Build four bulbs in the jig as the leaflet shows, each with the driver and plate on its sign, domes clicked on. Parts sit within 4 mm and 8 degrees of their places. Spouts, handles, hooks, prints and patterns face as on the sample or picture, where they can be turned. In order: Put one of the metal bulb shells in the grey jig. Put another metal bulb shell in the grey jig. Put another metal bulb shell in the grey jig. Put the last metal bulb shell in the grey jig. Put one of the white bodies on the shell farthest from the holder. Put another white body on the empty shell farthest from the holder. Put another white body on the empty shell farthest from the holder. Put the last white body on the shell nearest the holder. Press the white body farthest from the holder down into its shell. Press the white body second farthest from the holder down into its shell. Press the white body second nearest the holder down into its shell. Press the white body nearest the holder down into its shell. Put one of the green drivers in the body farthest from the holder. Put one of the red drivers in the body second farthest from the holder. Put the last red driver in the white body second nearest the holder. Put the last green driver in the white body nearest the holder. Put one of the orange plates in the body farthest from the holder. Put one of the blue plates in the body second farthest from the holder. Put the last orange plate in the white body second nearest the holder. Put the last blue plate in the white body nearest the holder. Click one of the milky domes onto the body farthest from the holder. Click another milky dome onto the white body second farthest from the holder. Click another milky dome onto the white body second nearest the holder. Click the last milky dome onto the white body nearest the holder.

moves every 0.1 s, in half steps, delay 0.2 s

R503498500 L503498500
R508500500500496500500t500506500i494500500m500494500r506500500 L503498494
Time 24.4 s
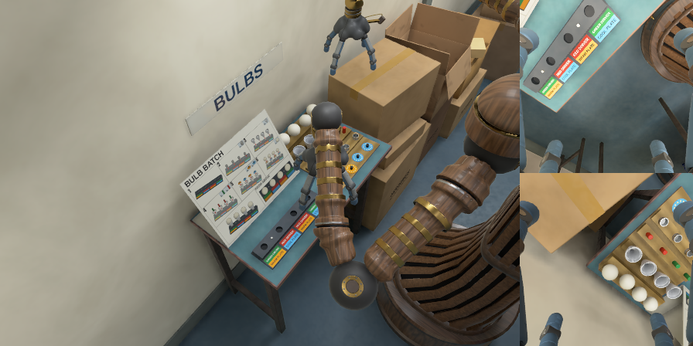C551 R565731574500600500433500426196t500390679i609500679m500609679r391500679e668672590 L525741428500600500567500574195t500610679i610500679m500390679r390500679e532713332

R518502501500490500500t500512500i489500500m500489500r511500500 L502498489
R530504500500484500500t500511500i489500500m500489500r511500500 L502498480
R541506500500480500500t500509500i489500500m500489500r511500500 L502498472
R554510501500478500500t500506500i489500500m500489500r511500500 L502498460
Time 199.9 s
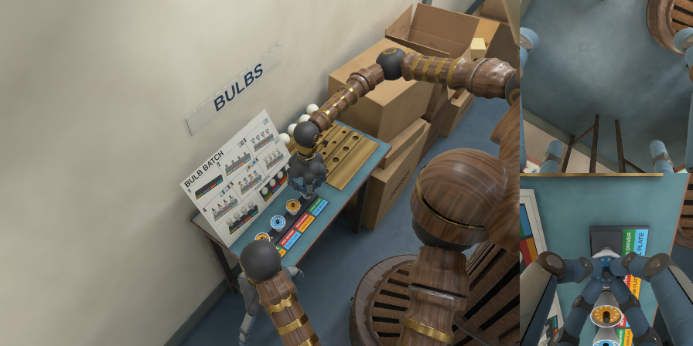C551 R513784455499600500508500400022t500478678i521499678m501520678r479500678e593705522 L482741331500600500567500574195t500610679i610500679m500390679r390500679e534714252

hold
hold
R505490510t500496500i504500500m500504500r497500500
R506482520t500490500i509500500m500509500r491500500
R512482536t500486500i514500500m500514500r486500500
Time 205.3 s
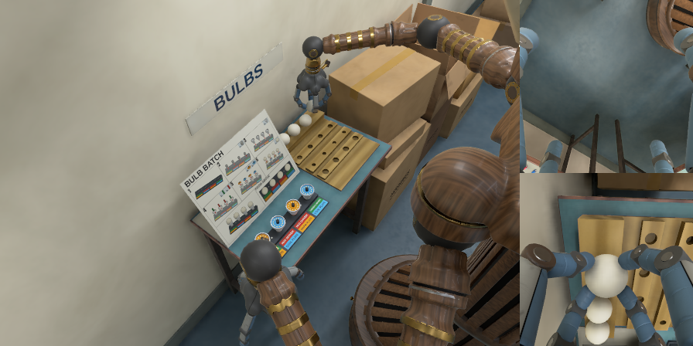C551 R527777558499600501511501401047t500467678i533500678m500533678r467500678e630693543 L482741331500600500567500574195t500610679i610500679m500390679r390500679e535714252

R491494393e481508494
R490498394e477508492
R487498394e469508490
R484498394e463510487
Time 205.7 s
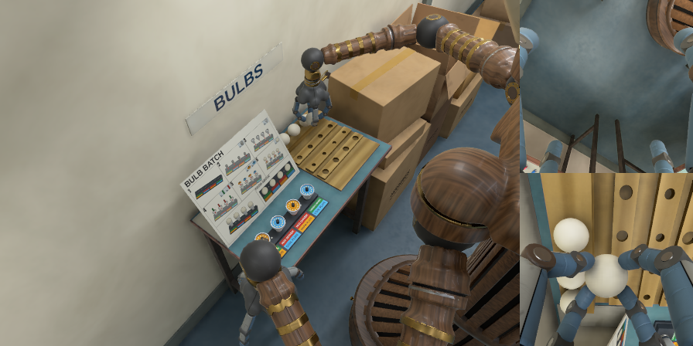C551 R525774535499600501511501401047t500467678i533500678m500533678r467500678e629692543 L482741331500600500567500574195t500610679i610500679m500390679r390500679e535714252

R480498396e453510483
R476500397e446510479
R473500398e443510476
R470498398e438508472
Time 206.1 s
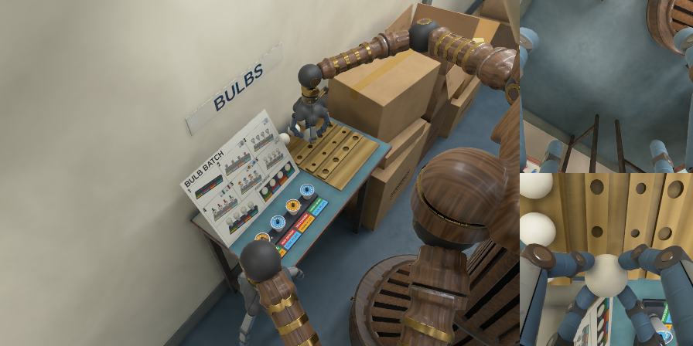C551 R521774514499600501511501401047t500467678i533500678m500533678r467500678e622693541 L482741331500600500567500574195t500610679i610500679m500390679r390500679e535714252

R466498399e434508468
R462498401e428506463
R459498404
R457496405
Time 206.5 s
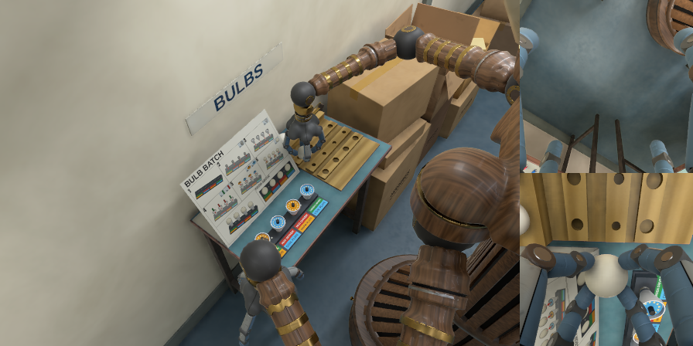C551 R512774488500600501511501401047t500467678i533500678m500533678r467500678e608695535 L482741331500600500567500574195t500610679i610500679m500390679r390500679e535714252

R456498404
R455498405e426502444
R453498407e425494440
R455496405
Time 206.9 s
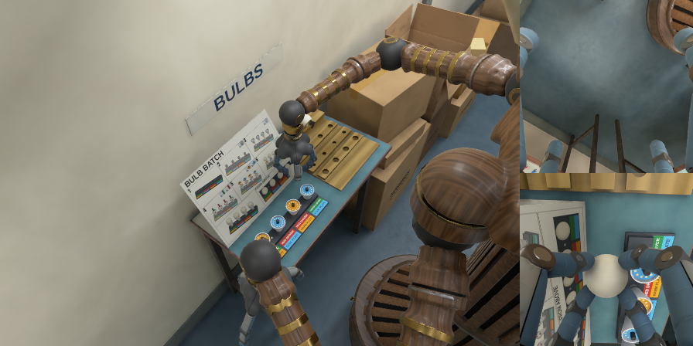C551 R502774467500600500511500401047t500467678i533500678m500533678r467500678e592697524 L482741331500600500567500574195t500610679i610500679m500390679r390500679e534714252

R455496405
R455498405
R455498405e435496423
R455498405e438492420
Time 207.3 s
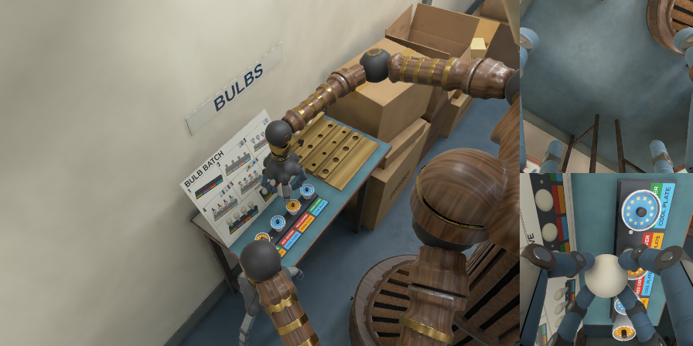C551 R491774446500600500511500401047t500467678i533500678m500533678r467500678e576696510 L482741331500600500567500574195t500610679i610500679m500390679r390500679e534714252

R453496407e442494416
R455498408e448496413
R459500412
R465502423
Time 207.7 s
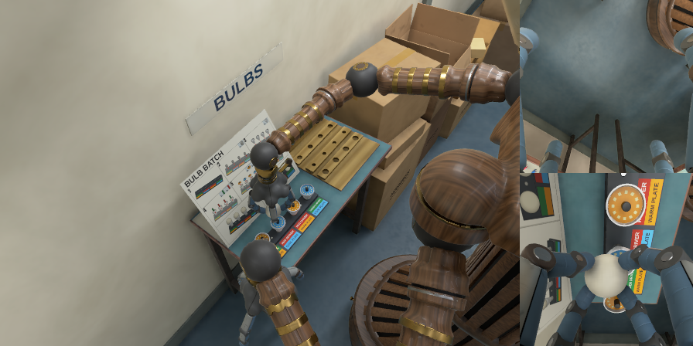C551 R480774425500600500511500401047t500467678i533500678m500533678r467500678e562695493 L482741331500600500567500574195t500610679i610500679m500390679r390500679e534714252

R470502436
R477504454
R486506468
R495504485
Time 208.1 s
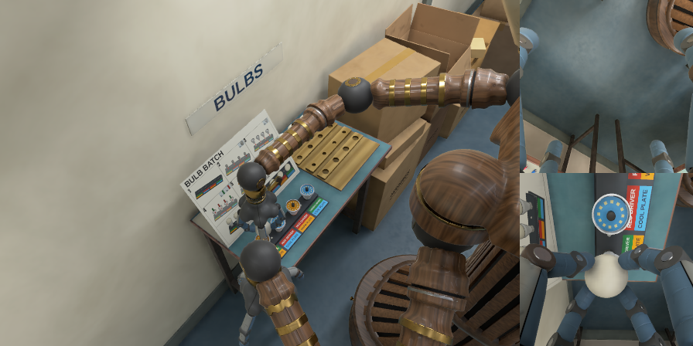C551 R472774410501600500511500401047t500467678i533500678m500533678r467500678e554695475 L482741331500600500567500574195t500610679i610500679m500390679r390500679e534714252

hold
hold
hold
hold
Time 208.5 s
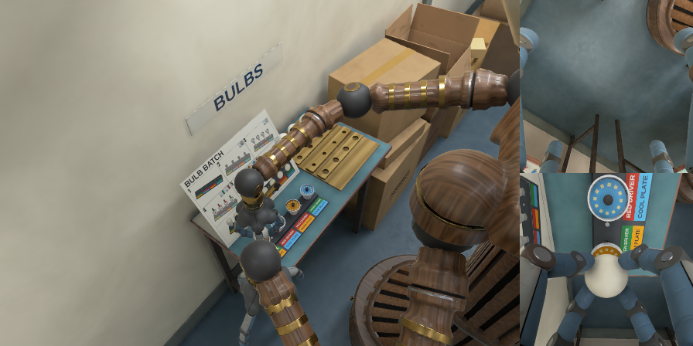C551 R470776405500600500511500401047t500467678i533500678m500533678r467500678e552696470 L482741331500600500567500574195t500610679i610500679m500390679r390500679e534714252

hold
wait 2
R504508501
R506518503e498504493
R504522501
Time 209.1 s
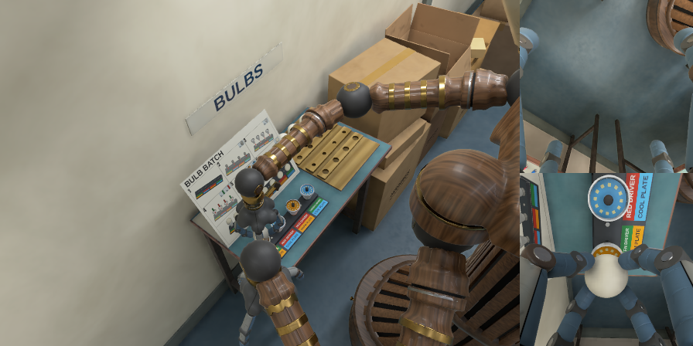C551 R470776405500600500511500401047t500467678i533500678m500533678r467500678e552696470 L482741331500600500567500574195t500610679i610500679m500390679r390500679e534714252

R503520500
R503518500
R504516501
R503518500
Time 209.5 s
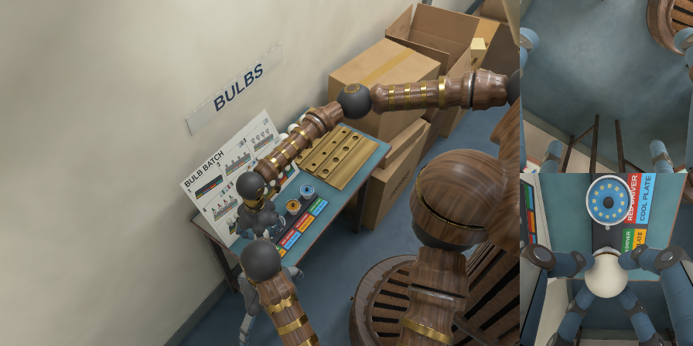C551 R470780406500600500511500401047t500467678i533500678m500533678r467500678e553697470 L482741331500600500567500574195t500610679i610500679m500390679r390500679e534714252

R503520500
R503526500
R503532500
R504536501
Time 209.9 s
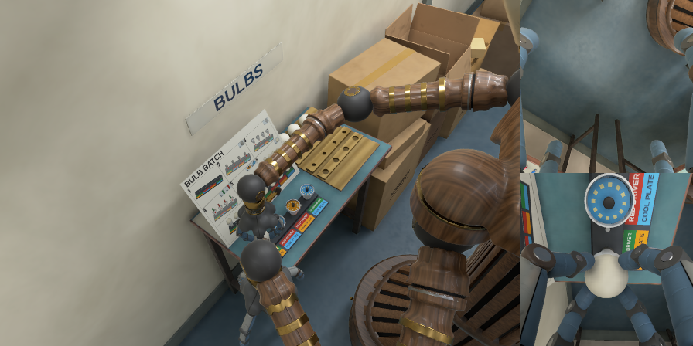C551 R470783406499600500511500401046t500467678i533500678m500533678r467500678e553699469 L482741331500600500567500574195t500610679i610500679m500390679r390500679e534714252

R504536501
R504528501
R504520501
R504512501
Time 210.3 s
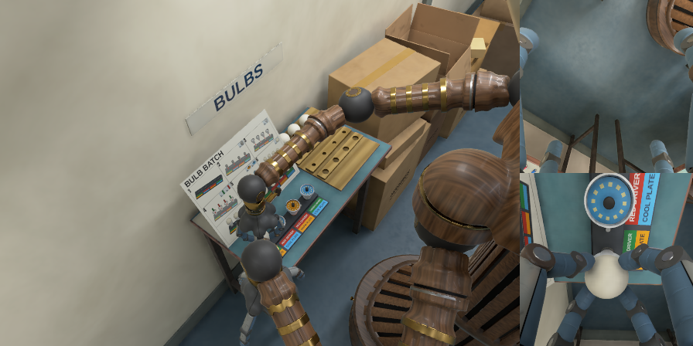C551 R470784406499600500511500401046t500467678i533500678m500533677r467500678e553700468 L482741331500600500567500574195t500610679i610500679m500390679r390500679e534714253

R504506501
R506504500
hold
hold
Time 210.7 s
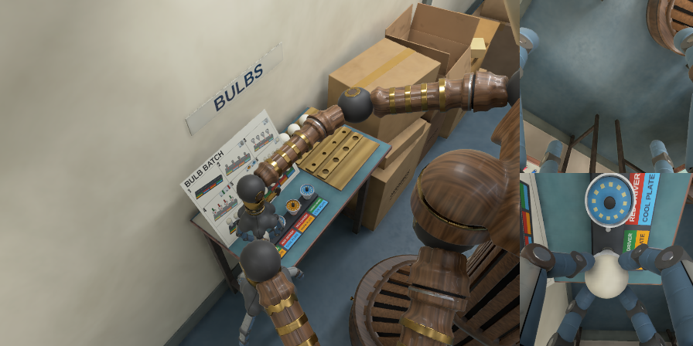C551 R470783406500600500511500401047t500467678i533500678m500533678r467500678e553700469 L482742331500600500567500574195t500610679i610500679m500390679r390500679e534714252

hold
Rt500517492i474500487m500474487r526500487
R503502500t500506498i491500497m500491497r509500497
Rt500499500i501500500m500501500r499500500
R504502501t500499500m500501500
Rt500499500i501500500m500501500r499500500
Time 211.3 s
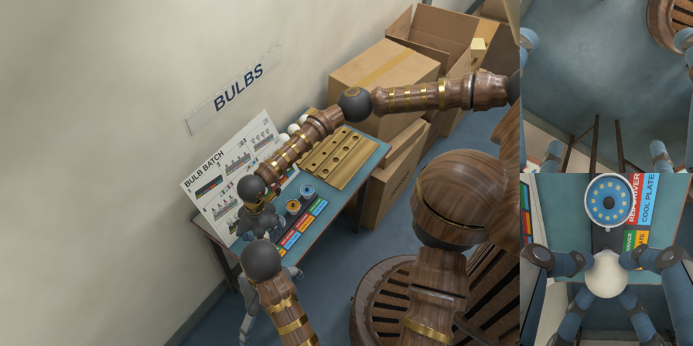C551 R470783406499600500511500401050t500465678i535500679m500535678r466500679e553700469 L482741331500600500567500574195t500610679i610500679m500390679r390500679e534714252

Rt500498500i502500500m500502500r498500500
Rt500494500i506500500m500505500r494500500
R503498500t500487500i512500500m500512500r487500500
R503486500t500491500i510500500m500510500r489500500e496488496
R504474501i506500500r494500500e494484497
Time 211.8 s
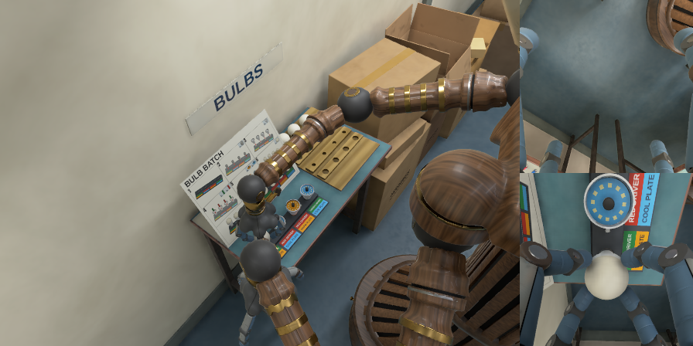C551 R470784406500600500511500401058t500461678i539500678m500538678r462500679e553700469 L482741331500600500567500574195t500610679i610500679m500390679r390500679e534714252

R507462507e497482506
R513458515e501482517
R522464535e510484539
R533474556
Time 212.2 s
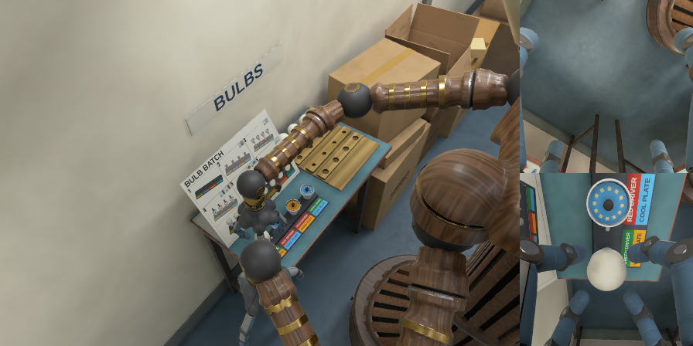C551 R471778407499600500511500401074t500454678i547500679m500547678r453500679e553697471 L482741331500600500567500574195t500610679i610500679m500390679r390500679e534713252

R543484574
R551490583
R554496589e548506581
R555500593e551504578
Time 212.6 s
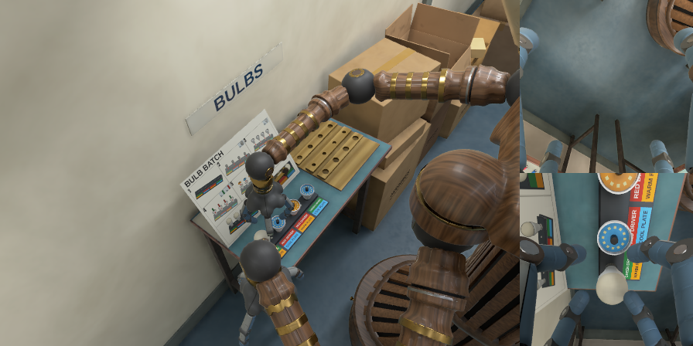C551 R479773420499600500511500401074t500454678i547500678m500547678r453500679e558695485 L482741331500600500567500574195t500610679i610500679m500390679r390500679e534714252

R555502593e553504575
R555504590e556502572
R554504592e560504567
R555504593501502499500e564506563
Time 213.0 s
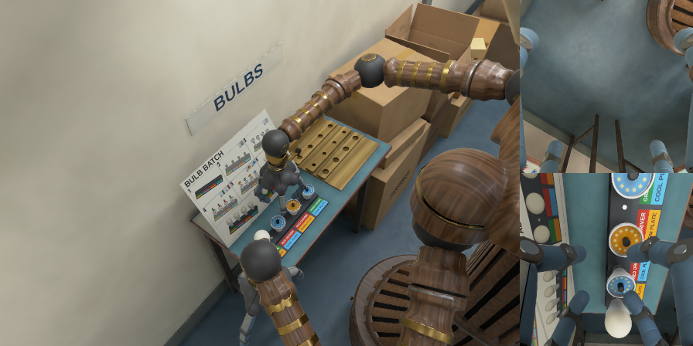C551 R490773440499600500511500401074t500454678i547500679m500547678r453500679e571696504 L482741331500600500567500574195t500610679i610500679m500390679r390500679e534714252

R555504593e566506559
R554504592e564500555
R554504592e568500553
R554504592499502499500e569500549
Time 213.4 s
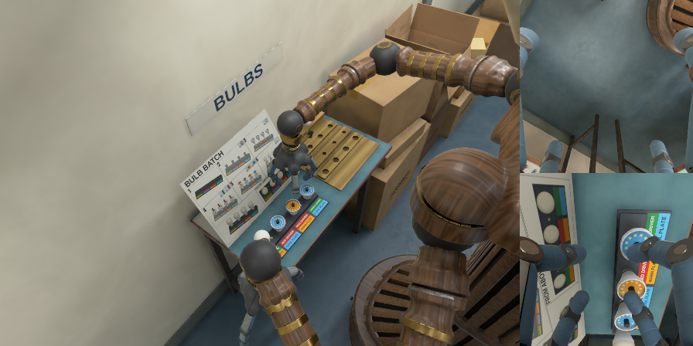C551 R500774458499600500510500400074t500454678i547500679m500547678r453500679e586697520 L482741331500600500567500574195t500610679i610500679m500390679r390500679e534714252

R554504592e571498544
R550504593e568496539
R545504595501502499500e566496535
R543504598e560496529
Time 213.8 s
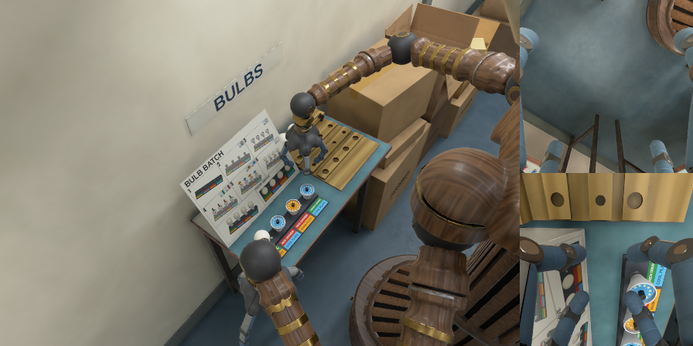C551 R513775481499600499509500400074t500454678i547500679m500547678r453500679e603697532 L482741331500600500567500574195t500610679i610500679m500390679r390500679e535714252

R536504599e559496525
R529504601e552494521
R522504603e540494516
R515504604e530494512
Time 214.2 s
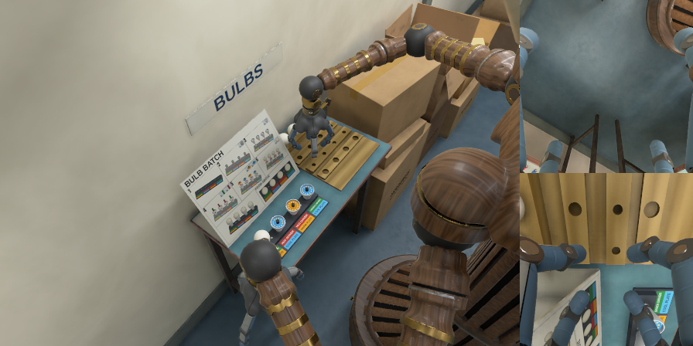C551 R521777503499600500508500400074t500454678i547500679m500547678r453500679e618696539 L482741331500600500567500574195t500610679i610500679m500390679r390500679e535714252

R503504605501502501500e520492508
R495504605
R490502601
R487504595
